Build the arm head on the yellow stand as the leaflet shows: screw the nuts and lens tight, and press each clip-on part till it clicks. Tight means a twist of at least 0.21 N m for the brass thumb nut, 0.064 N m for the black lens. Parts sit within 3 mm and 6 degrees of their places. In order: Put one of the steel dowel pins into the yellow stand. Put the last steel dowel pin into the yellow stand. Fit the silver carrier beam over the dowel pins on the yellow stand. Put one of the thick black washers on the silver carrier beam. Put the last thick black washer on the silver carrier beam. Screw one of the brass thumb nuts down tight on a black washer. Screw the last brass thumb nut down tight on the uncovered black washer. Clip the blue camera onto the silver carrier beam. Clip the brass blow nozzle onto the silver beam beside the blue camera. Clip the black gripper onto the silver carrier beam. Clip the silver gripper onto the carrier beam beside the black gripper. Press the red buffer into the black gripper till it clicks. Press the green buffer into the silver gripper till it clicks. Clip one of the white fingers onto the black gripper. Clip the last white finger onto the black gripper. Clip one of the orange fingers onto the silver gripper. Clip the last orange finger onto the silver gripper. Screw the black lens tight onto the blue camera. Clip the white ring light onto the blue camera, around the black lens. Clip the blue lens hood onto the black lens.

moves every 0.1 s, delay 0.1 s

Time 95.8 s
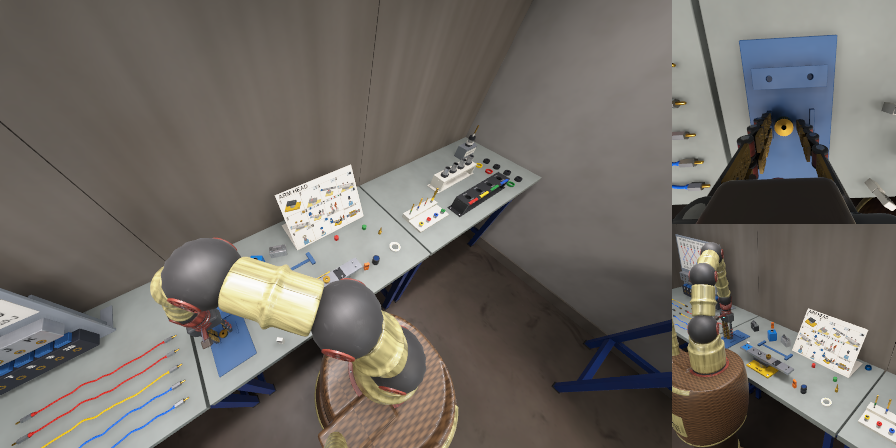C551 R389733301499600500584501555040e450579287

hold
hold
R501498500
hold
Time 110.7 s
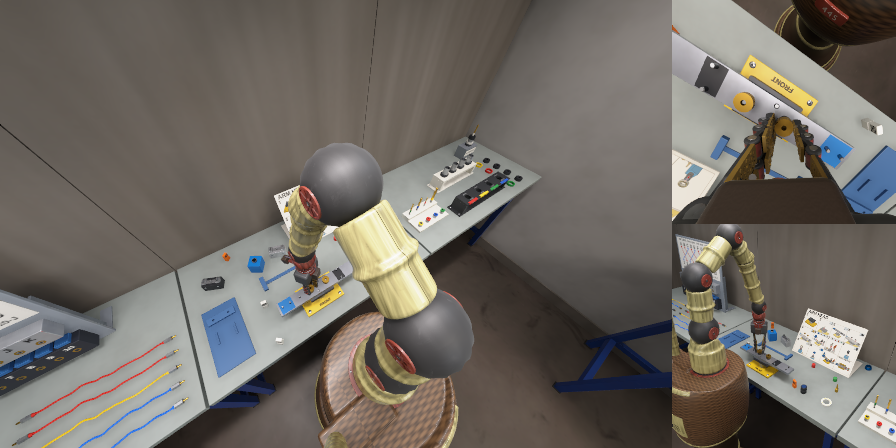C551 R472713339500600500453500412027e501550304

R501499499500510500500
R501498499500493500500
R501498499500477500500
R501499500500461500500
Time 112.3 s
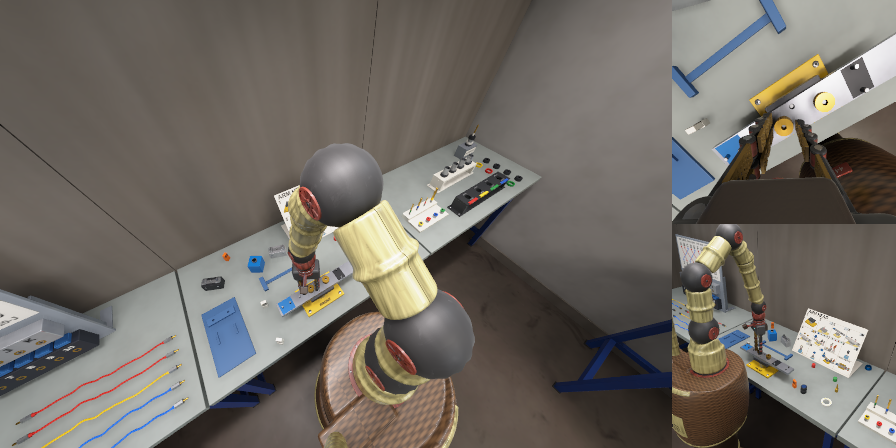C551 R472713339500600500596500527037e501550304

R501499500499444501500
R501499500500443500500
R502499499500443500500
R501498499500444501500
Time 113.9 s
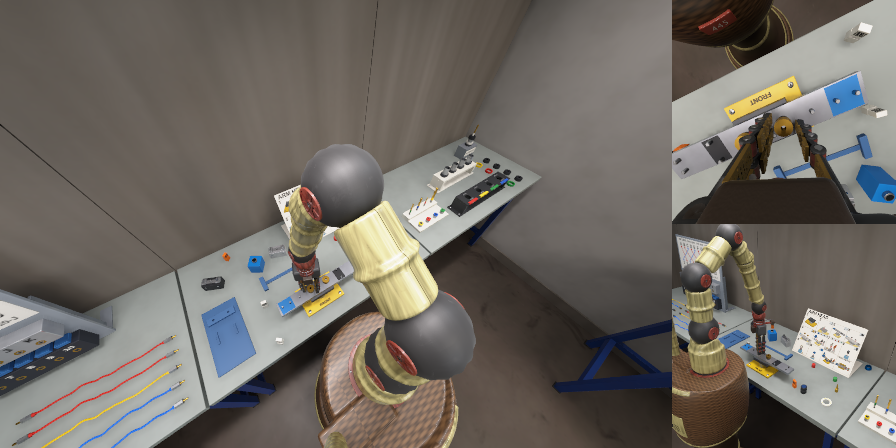C551 R472714339500600500405500468037e501551304

hold
hold
R501499500
hold
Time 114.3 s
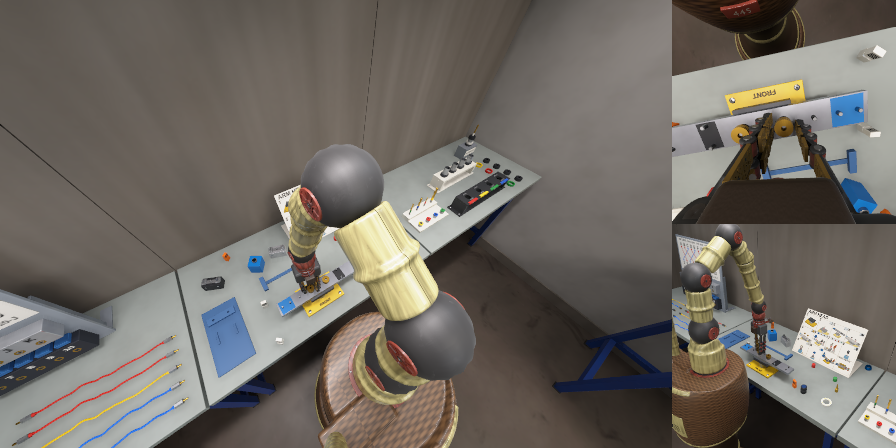C551 R472713339500600500409500458030e501550304

hold
hold
R501499500500500500494
hold
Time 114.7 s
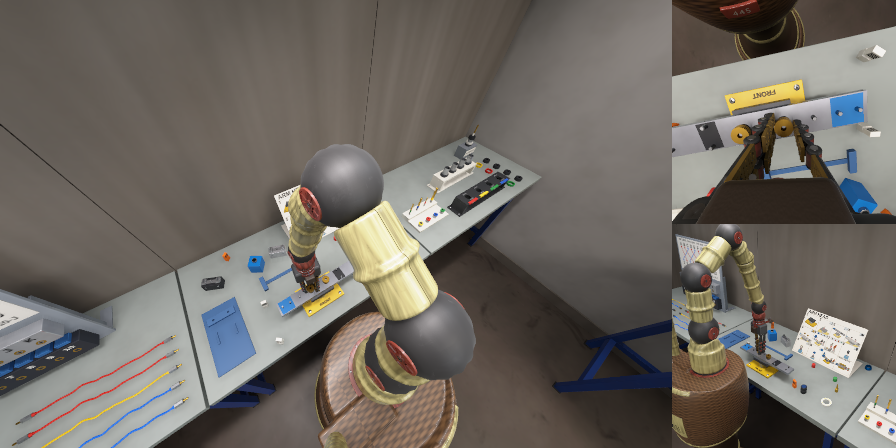C551 R472713339500600500409500458028e501551304

hold
R501499500500513500500
R501499500501527500500
R501499500501542500500
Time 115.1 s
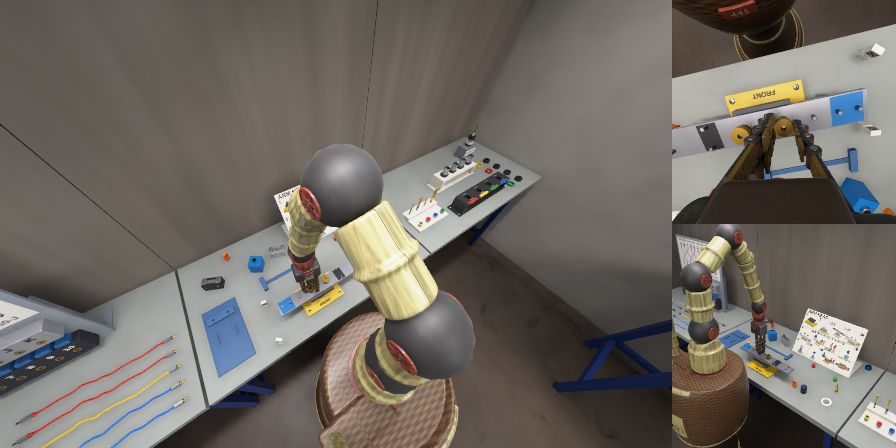C551 R472713339500600499405500470028e501551304

R502499500500553500500
R502499500500559500500
R502499499500560500500
R502499499500560499500
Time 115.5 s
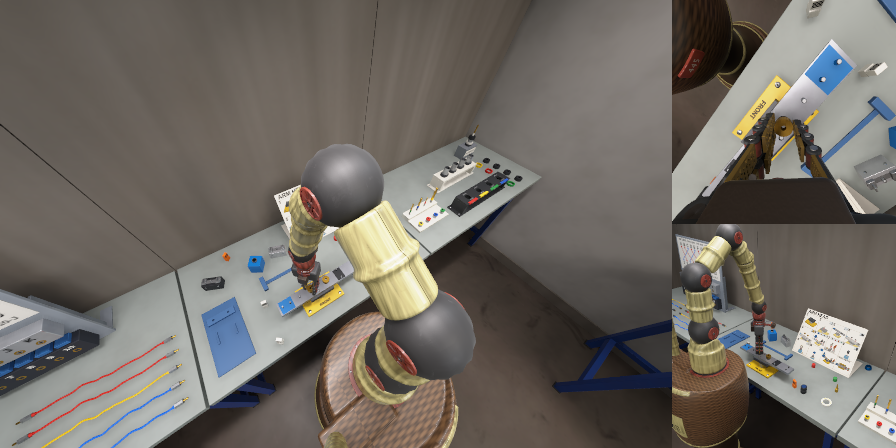C551 R472713340500600500411500545028e501550304

R502499499500560499500
R502499499500560499500
R502499499500561500500
R502499499500561500500
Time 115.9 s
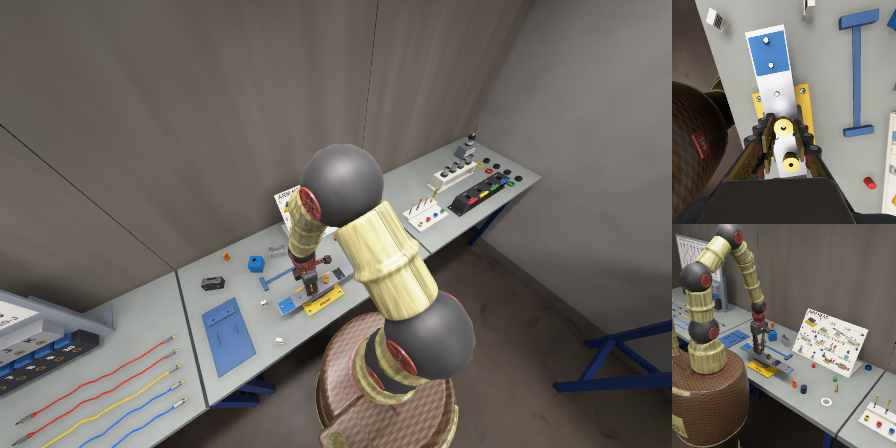C551 R472714340500600500477500597028e501550304

R501499499500560500500
R501499498500560500500
R501499498500561500500
R501499499500561500500
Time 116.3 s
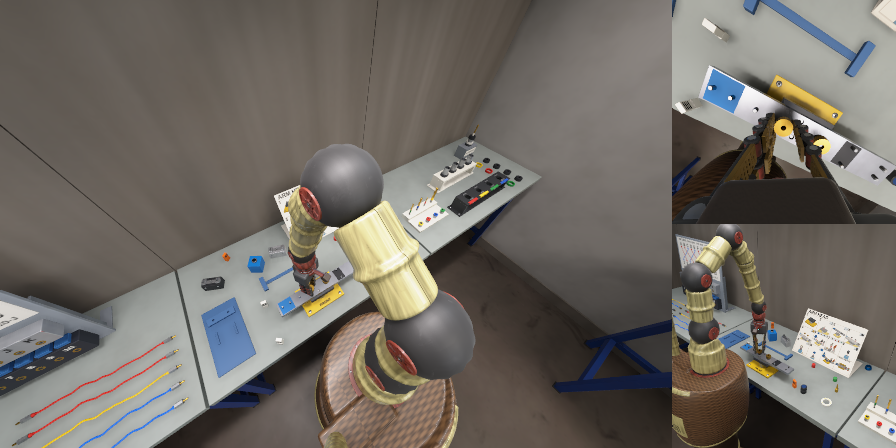C551 R472714339500600500561500579028e501550304

R501499499500560500500
R501499499500560500500
R501499499500560500500
R500499499500561500500
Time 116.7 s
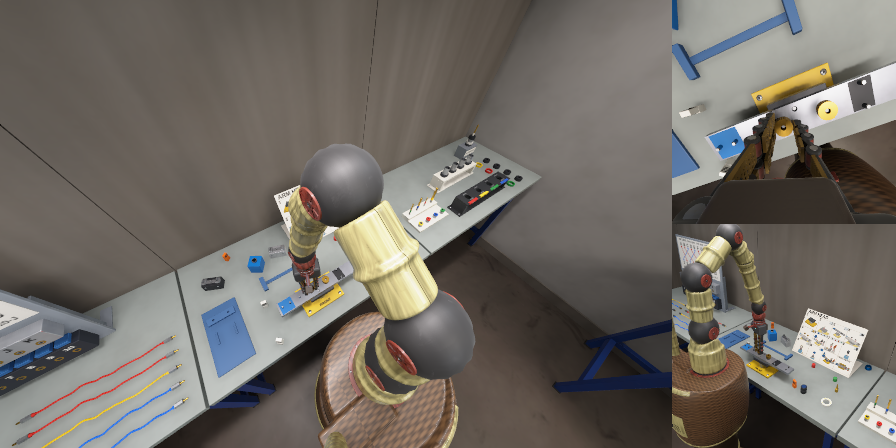C551 R472714339500600500600500503028e501550304

R500499499500561500500
R500499499500560500500
R501499499500560500500
R501499500500560500500
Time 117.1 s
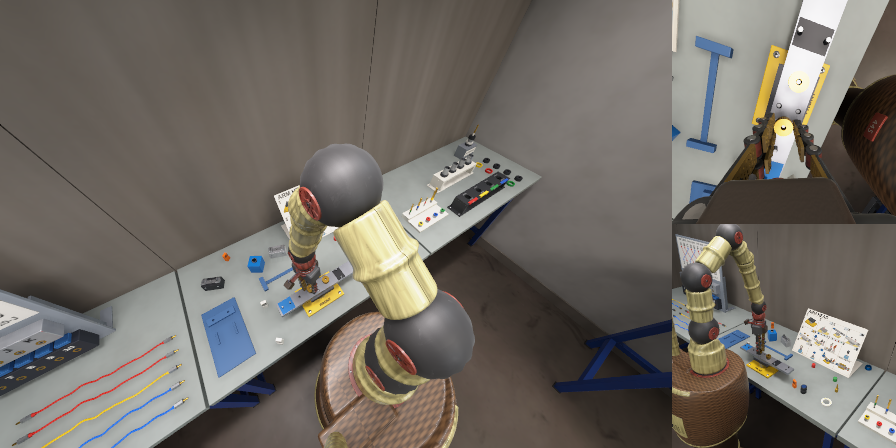C551 R472714339500600500566500425028e501550304

R501499500500561500500
R501499500500561500500
R501499500500558500500
R501499500500548499500
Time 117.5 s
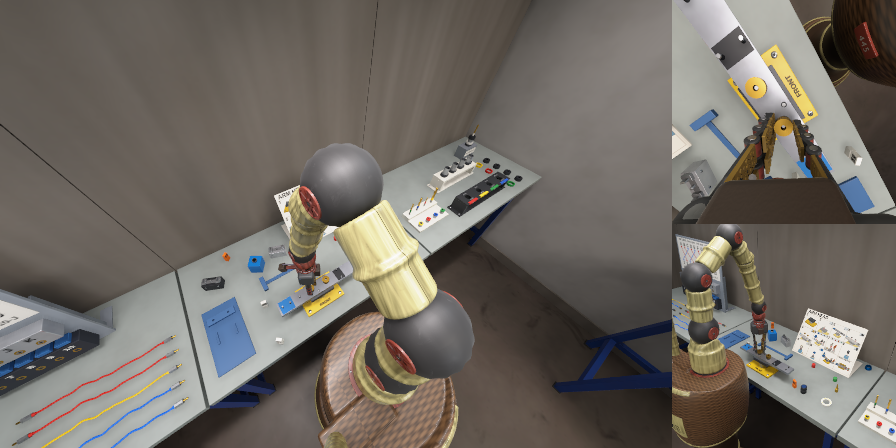C551 R472714339499600500483500401028e501550305

R501499500500535499510
R501499500500522500509
hold
R502499499500493500500
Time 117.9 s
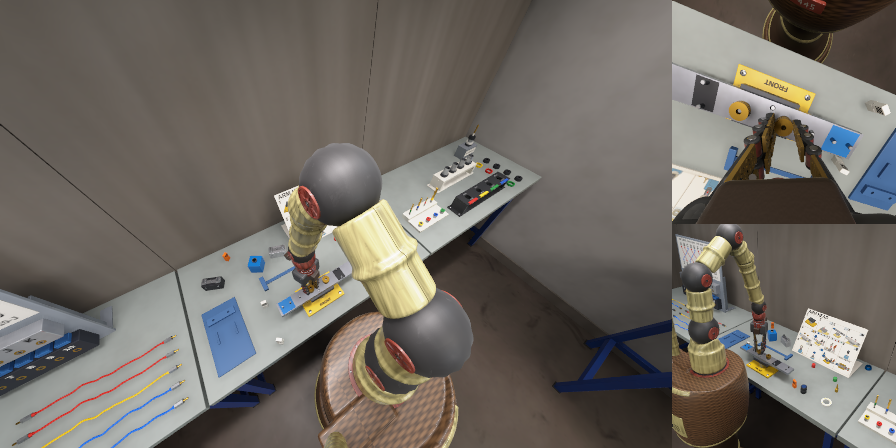C551 R472714339500600500442500419028e501550305

R502499499500478500500
R501498499500462501500
R501498500500450501500
R502498500500444500500
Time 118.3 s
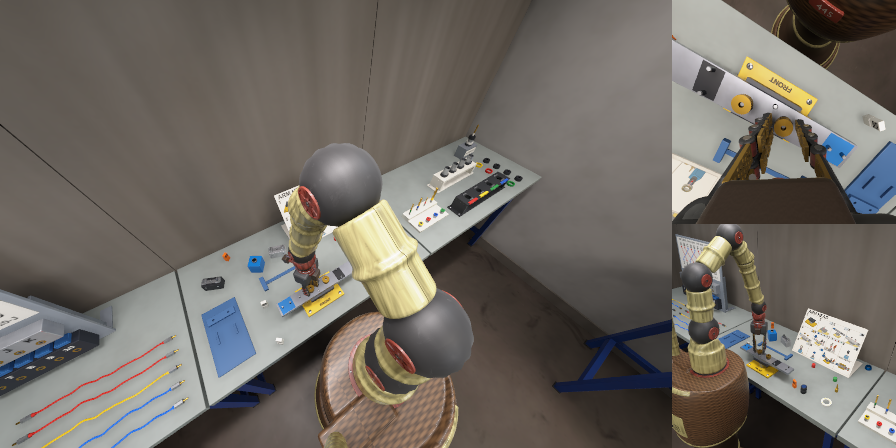C551 R472714339500600500478500403037e501550304

R502499500500443500500
R501499500500444501500
R501499500499444501500
R501498499500443500500
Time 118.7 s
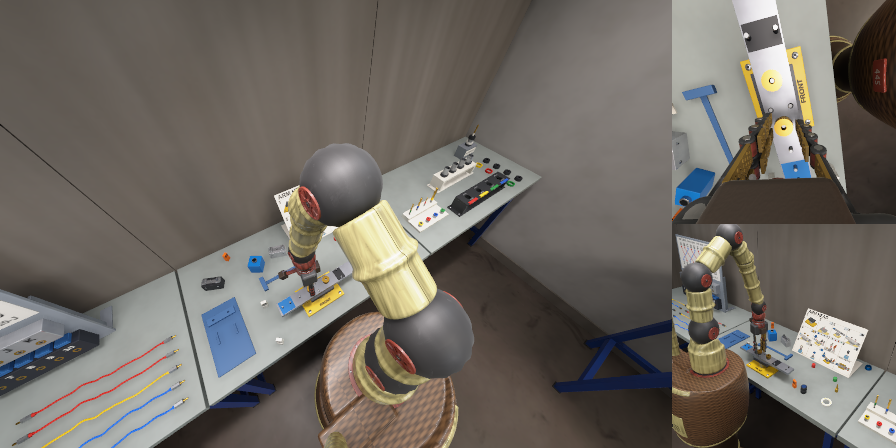C551 R472714339500600500557500418037e501551305

R502498500500443500500
R502499499500444500500
R501499500500444501500
R501499500499443501500
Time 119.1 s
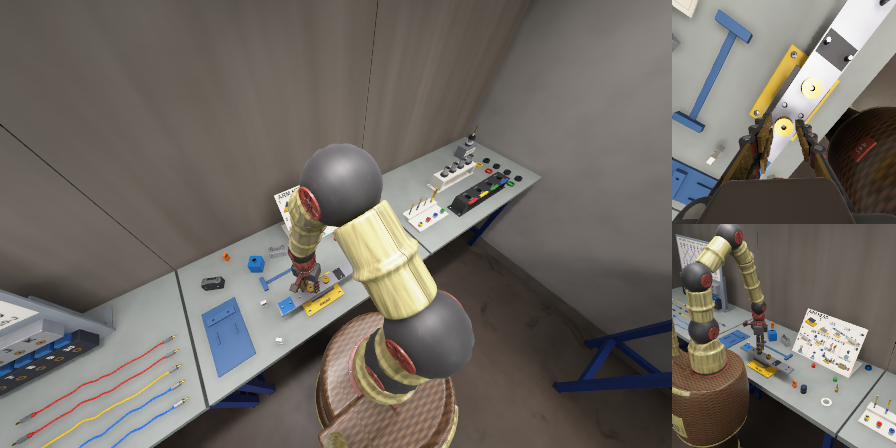C551 R472714339500600500599500486037e501551304

R502498500500443500500
R502498500500444500500
R501498499500444500500
R501499500500444501500
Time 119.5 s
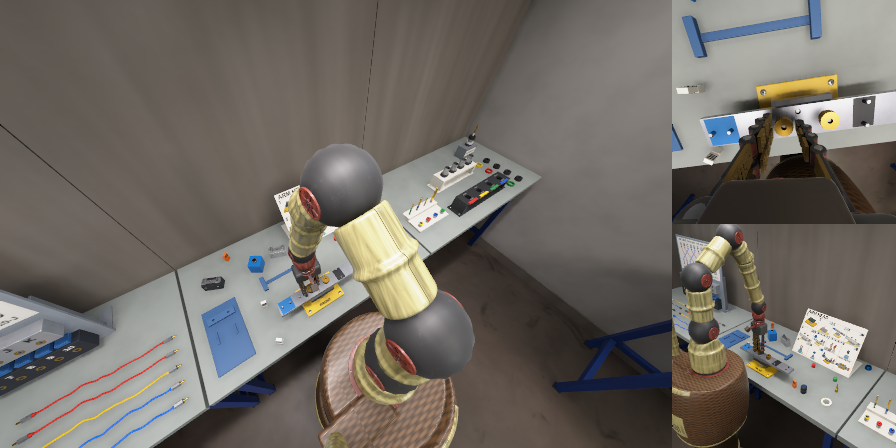C551 R472714339500600500583500555037e501551304

R501499500500443501500
R502499499500443500500
R501498499500444500500
R501498500500444500500
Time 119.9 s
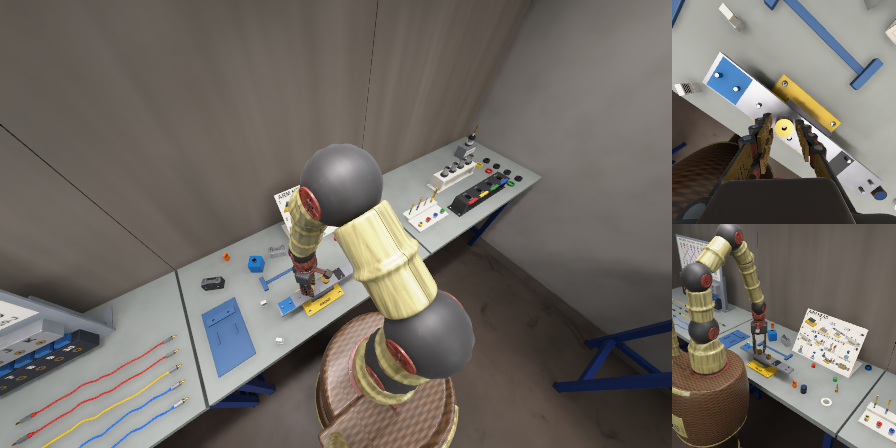C551 R472714339500600500505500600037e501551304

R501499500500444501500
R502499500500443501500
R502499499500443500500
R501498500500444500500
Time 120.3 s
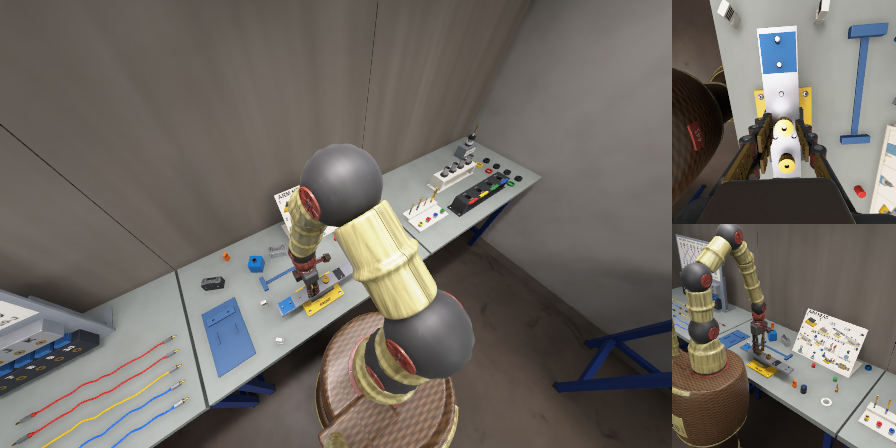C551 R472714339500600500430500571037e501551304

R501498500500444500500
R501498500500444501500
R502499499499445501500
R502499499500455500500
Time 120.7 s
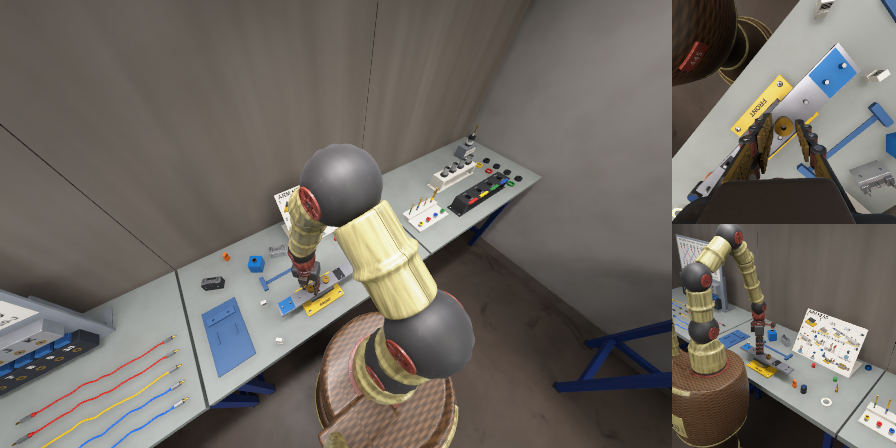C551 R472714339500600500400500507037e501550304

R501499500500467500487
R501498500500482500500
hold
hold
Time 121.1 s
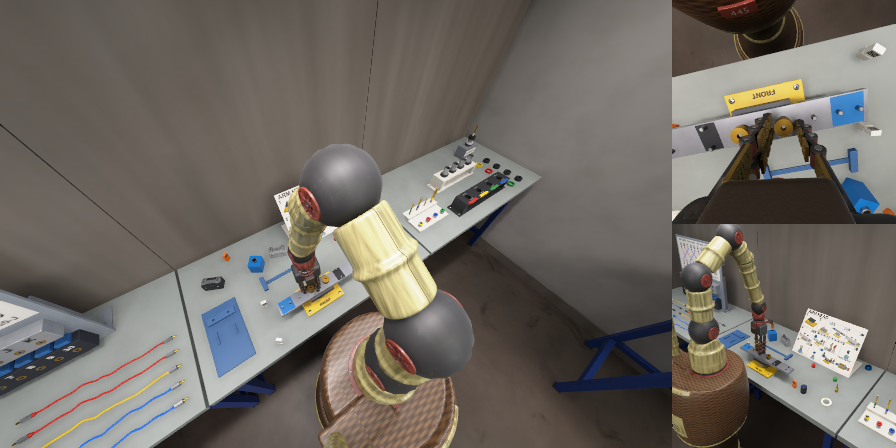C551 R472714339500600500409500458037e501551304

hold
hold
hold
hold
